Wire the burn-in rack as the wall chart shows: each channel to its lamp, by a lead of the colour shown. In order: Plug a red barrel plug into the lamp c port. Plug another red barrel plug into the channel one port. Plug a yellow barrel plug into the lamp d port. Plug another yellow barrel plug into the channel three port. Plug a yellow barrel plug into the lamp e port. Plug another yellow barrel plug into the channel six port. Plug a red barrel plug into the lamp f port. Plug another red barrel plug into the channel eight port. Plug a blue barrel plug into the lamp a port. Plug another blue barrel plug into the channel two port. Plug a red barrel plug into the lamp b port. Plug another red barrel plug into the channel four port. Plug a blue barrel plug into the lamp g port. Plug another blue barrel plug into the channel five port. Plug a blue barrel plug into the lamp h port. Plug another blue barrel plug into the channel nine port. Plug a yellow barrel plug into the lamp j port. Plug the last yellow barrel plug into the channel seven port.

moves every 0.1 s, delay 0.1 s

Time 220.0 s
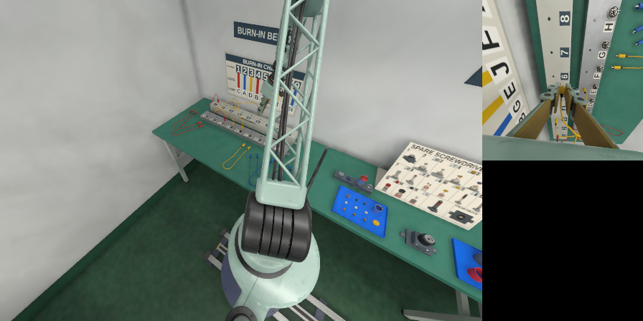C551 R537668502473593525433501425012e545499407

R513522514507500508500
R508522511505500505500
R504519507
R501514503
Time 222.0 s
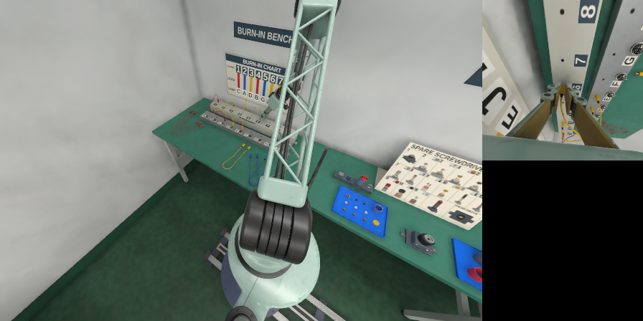C551 R541684507464587534434502425012e555513415

R499510500
R500503500
R500500500
R500499500
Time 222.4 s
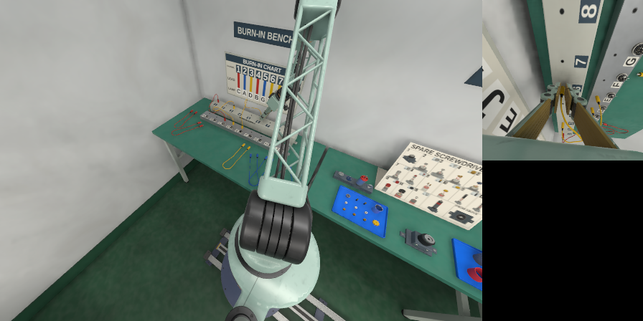C551 R541685507464587533434502425012e554513415

hold
hold
R500499500500500500513
R500499500500500500500
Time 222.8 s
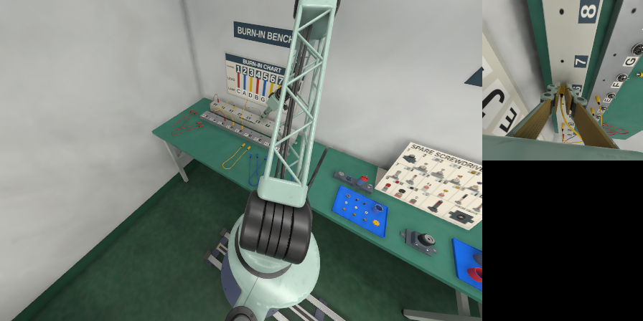C551 R541685507465587534434502425013e554513415

hold
hold
hold
hold
R500498499
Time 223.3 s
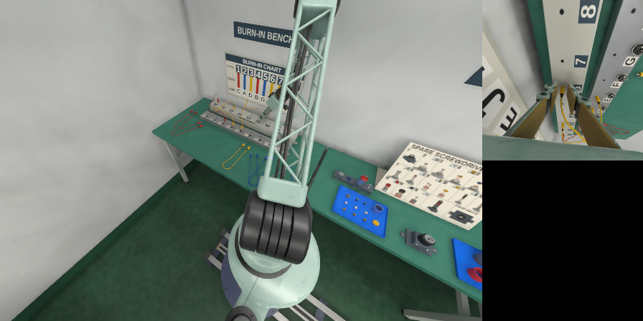C551 R541684507465587534434502425026e554513415

R501487498
R503474497
R504459496
R504451495498499499500
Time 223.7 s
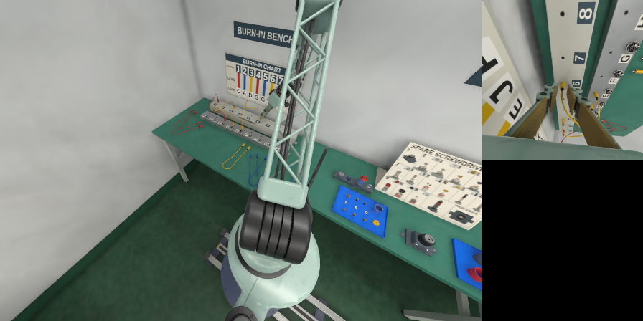C551 R542674506465587534433503426026e554505409

R502445496496496497500
R497445498495494495500
R487449500493492493500
R476454501491491490500
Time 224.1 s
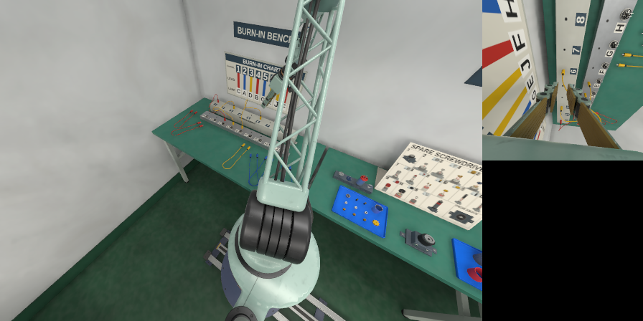C551 R540650505468591527439502421026e547491400

R467465503490489488500
R460475504491488487500
R457484506491488486500
R455489506492488485500
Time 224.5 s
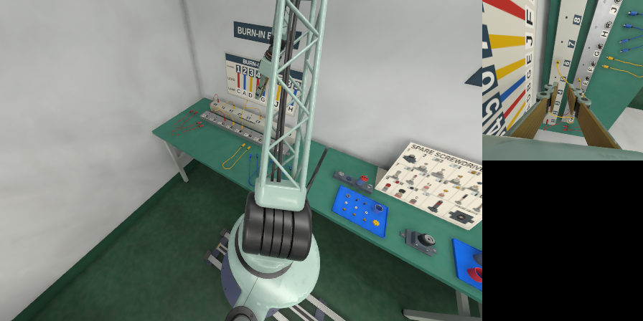C551 R522637507485598509456501410026e530488400

R454494506493488485500
R454497505494488485500
R454500505494488485500
R454501504495489485500
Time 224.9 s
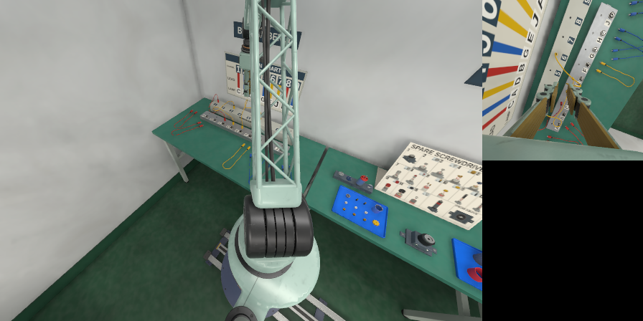C551 R505636508503600500471501404026e510494405

R453503504496489484500
R453504503497488484500
R453506503498488484500
R454507502499488483500
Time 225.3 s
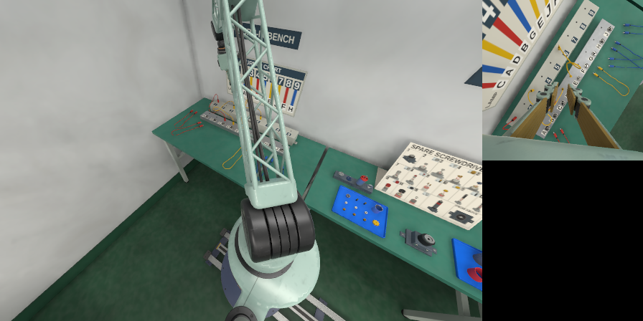C551 R483637510528596498490500401026e488503409

R454507501499488483500
R454509501500488484500
R455511500501488484500
R455512499501488483500
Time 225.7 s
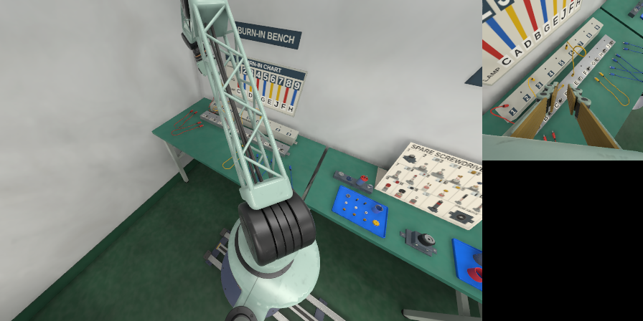C551 R466640510547588503505500400026e466514409

R455514500502488483500
R456516499503488484500
R458518498504487484500
R459521498505487484500
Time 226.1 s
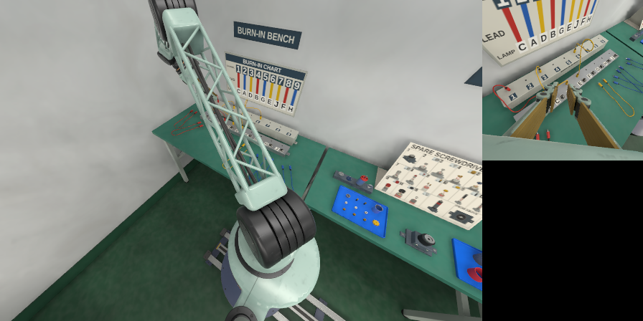C551 R447646509564575515523500403026e445527407

R459525497505488484500
R459529497506488484500
R460535498506488486500
R461540498506489488500
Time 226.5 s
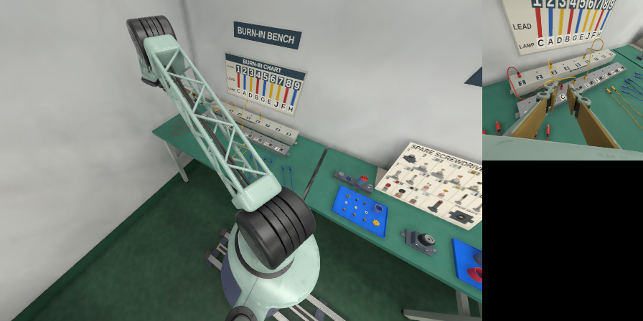C551 R430658508575558531539499408026e426545403

R464543499505491490500
R467546500505493492500
R475550500503495495500
R484552500502496498500
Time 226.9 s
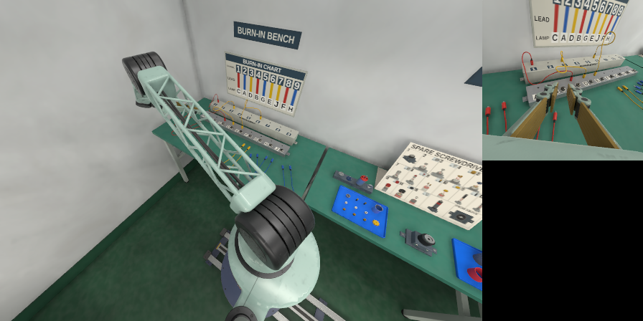C551 R416677508578547540546499411026e414569401

R493545501
R498533501501498500500
R500521500
R500513500
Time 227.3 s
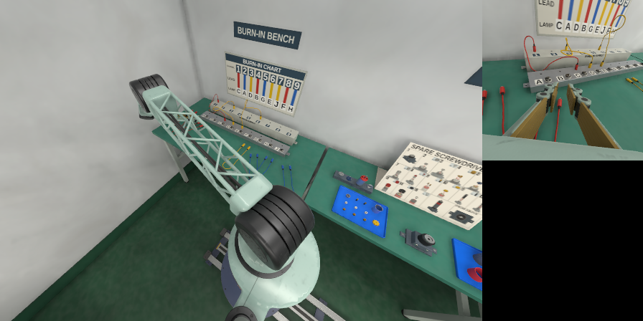C551 R414692508578546542548499412026e411583401

hold
R500502500
hold
hold
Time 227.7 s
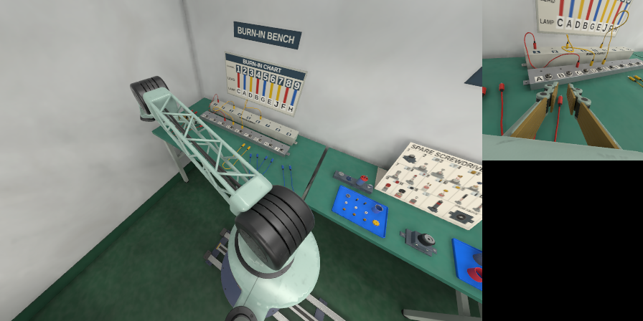C551 R413693508578546543548500413026e411583401

R501508500
R501516500
R500521500
R500519500
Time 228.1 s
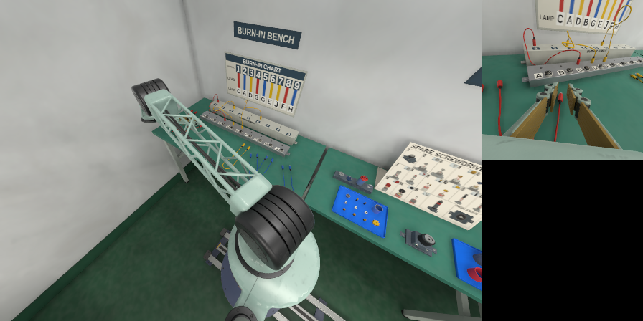C551 R414699508578547542548499412026e411588402

R500516500
R500511500
R500507500
R500504500
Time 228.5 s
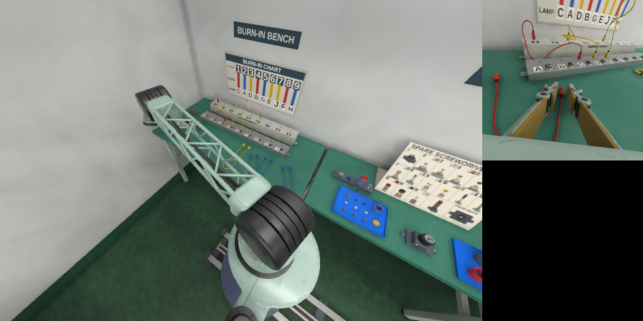C551 R414704508578546543548499412026e411593402

R500502500
hold
hold
hold
R500500500500500500474
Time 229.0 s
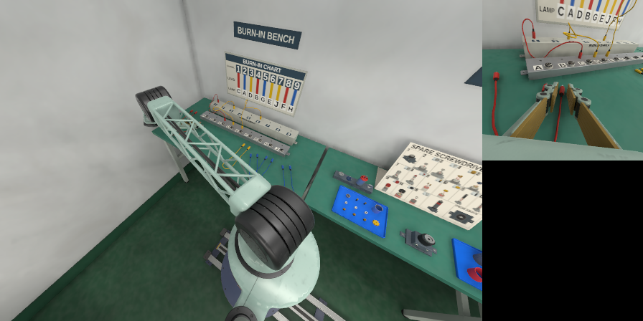C551 R414705508578546543548500413026e410594402

hold
hold
hold
hold
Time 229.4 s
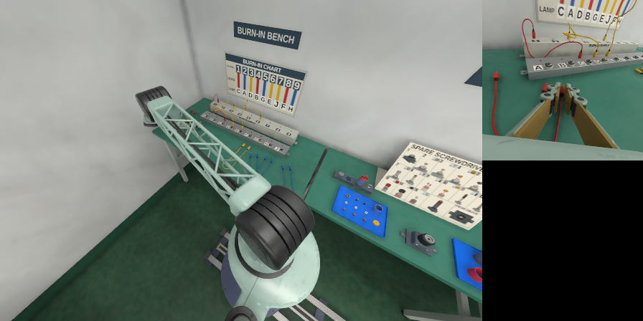C551 R414705508578546543548500413012e410594402

hold
R500498500
R500488500
R499476500
R496462500499501501500
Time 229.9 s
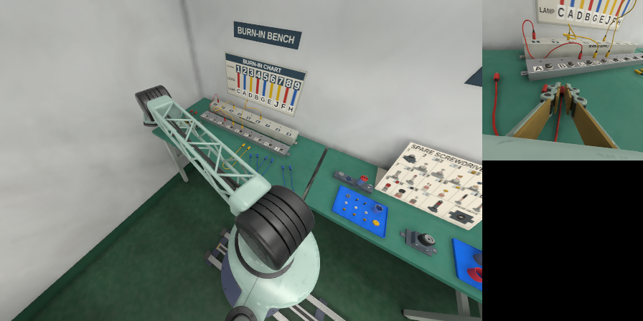C551 R414701508578546543549500413012e411589402

R493452500499501502500
R489448500497502504500
R485449500496502506500
R482450501495502508500
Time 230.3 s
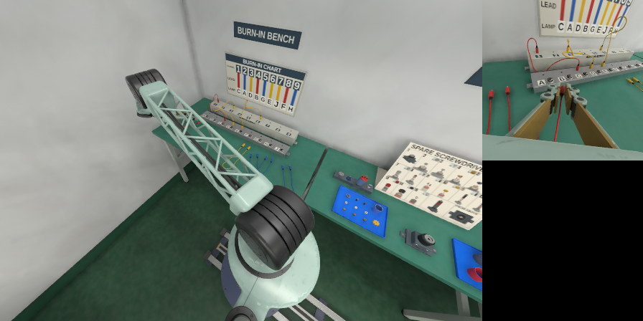C551 R409678508575552542549500413012e412569400

R482450501494501510500
R482450502493502513500
R482450502492503514500
R484449501492504514500
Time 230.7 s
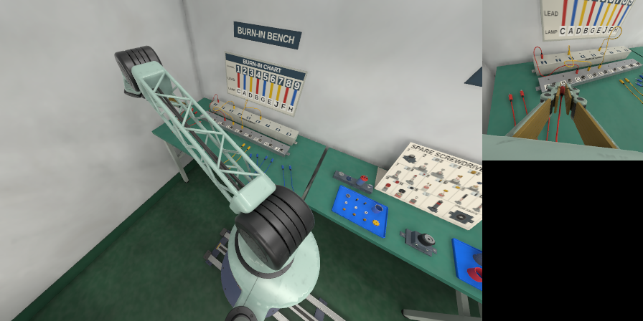C551 R401657509566567535547500412012e416552398

R486449500493504514500
R491449498493505514500
R496450496493505514500
R501454495494506513500
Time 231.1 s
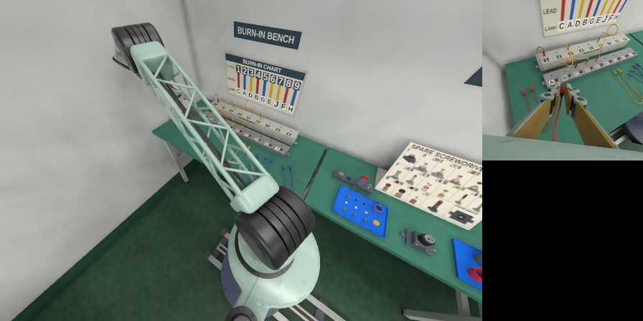C551 R397637508554580525542500409012e424537398

R505459493495506512500
R508467493495505510500
R510471493495505509500
R510476494496505508500
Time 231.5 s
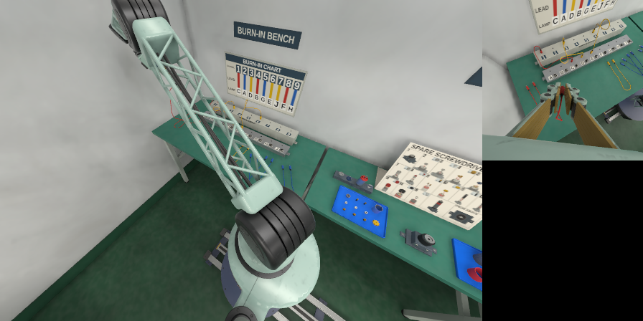C551 R399620505541589517535501406012e434523397

R511478494496505507500
R511480493497504507500
R512481492497504507500
R514481492497504506500
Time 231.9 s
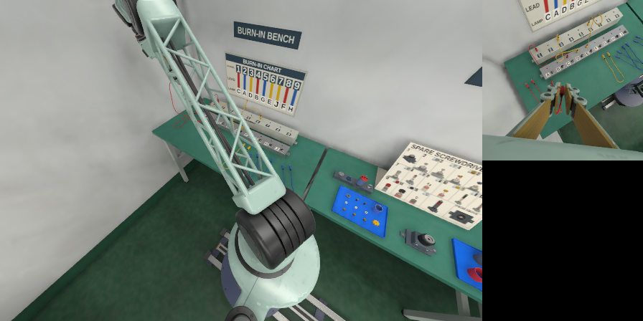C551 R403611502533594511529501404012e442513396

R515483493497504506500
R515484492498504506500
R516484492498504506500
R517485491498504506500
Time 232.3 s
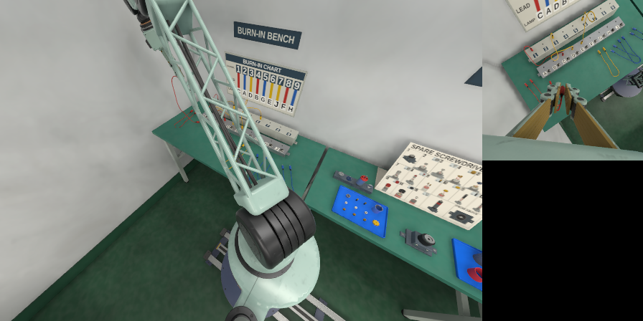C551 R410604499525597507524501403012e451502393

R518487492498504505500
R520488491498504504500
R520489491498504504500
R520491491499504503500
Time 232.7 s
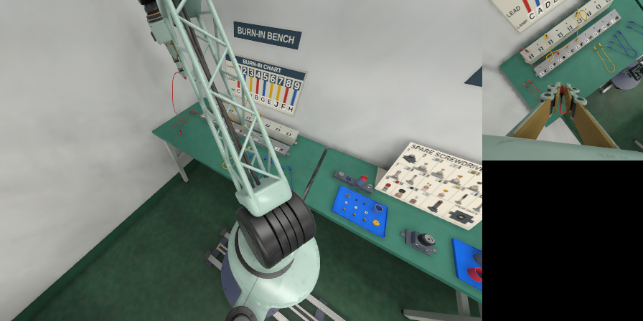C551 R418598495518598504518501402012e460492389

R521492491499504502500
R522493490499504502500
R525494490499504501500
R528495489499505501500
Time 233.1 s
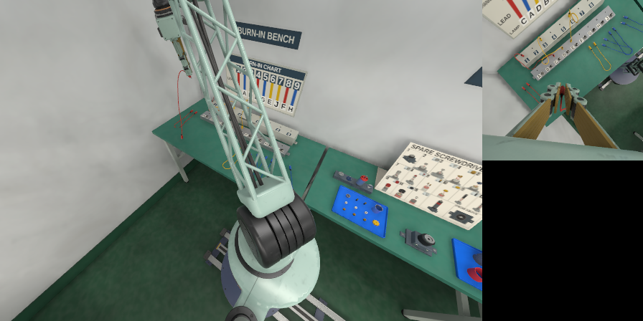C551 R428595491515599503512501401012e468484385

R529496488499505500500
R526498490499504499500
R517499493499503499500
R507500497
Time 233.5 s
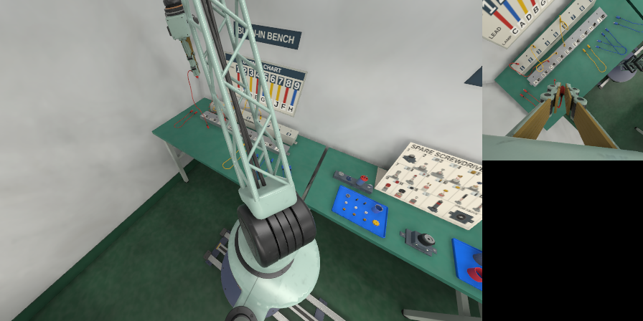C551 R439594486514599502506501400012e474478381

hold
hold
R500500500
R502500499
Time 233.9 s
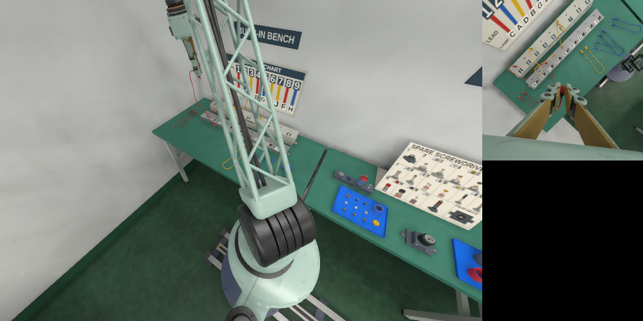C551 R440594486515599501505500400012e474479381

R510501496500502500500
R520501493500504501500
R534503488500506501500
R546506483500508501500
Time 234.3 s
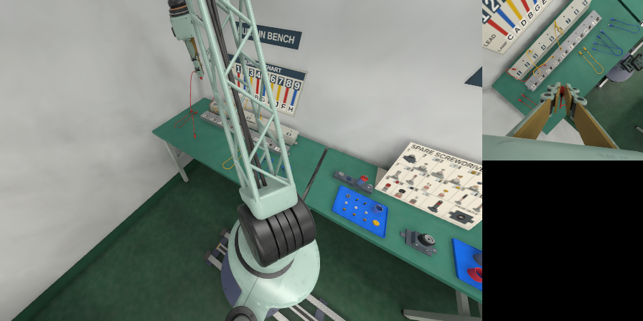C551 R448595483514599500499500400012e479475378

R550511480500509501500
R549513479500509501500
R546518479499508503500
R544523479500508505500
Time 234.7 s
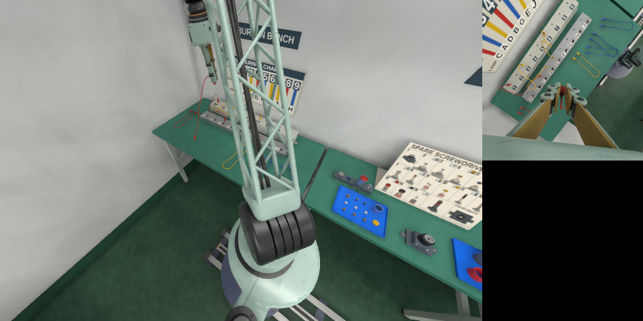C551 R467600475511599500488501401012e492467372

R541528479501509507500
R537532478501509508500
R533536479502508510500
R529539479502508510500
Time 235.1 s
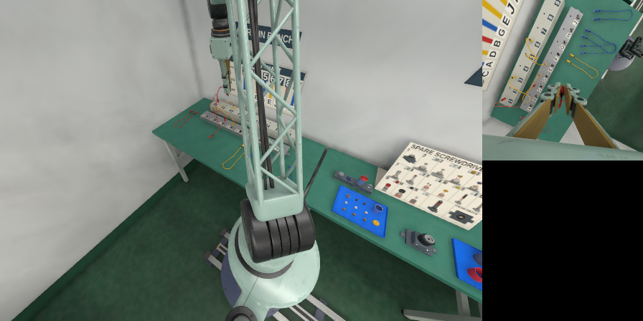C551 R486616465498600501473500404012e504462369

R528542482503508510500
R527543486504507510500
R529544493504507510500
R531543500504506510500
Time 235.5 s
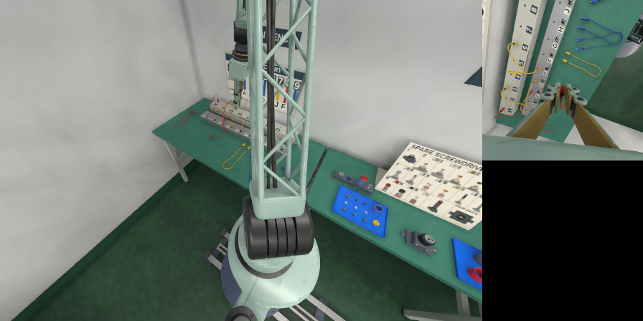C551 R497632459485599506464500407012e516464373

R532541512504505510500
R532538521505504510500
R530535529505503510500
R528533533506503510500
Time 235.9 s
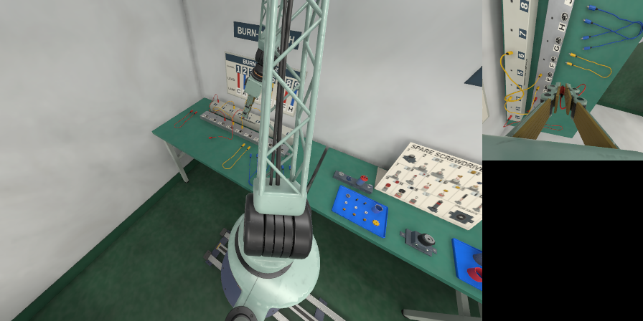C551 R510650465470595513458499409012e531476387

R526535533506502508500
R522539529506501507500
R516544523505501505500
R511548517
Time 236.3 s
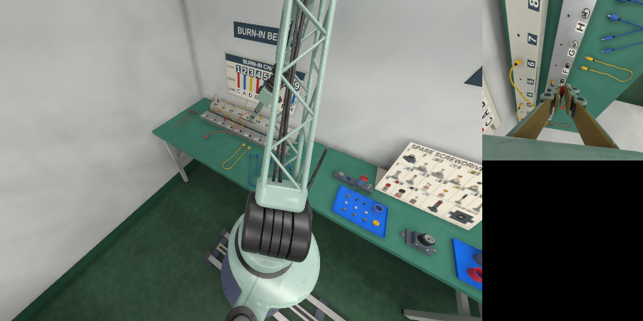C551 R522669478459589518456498410012e544493402

R505545511
R502537507
R501527503502501499500
R499520501
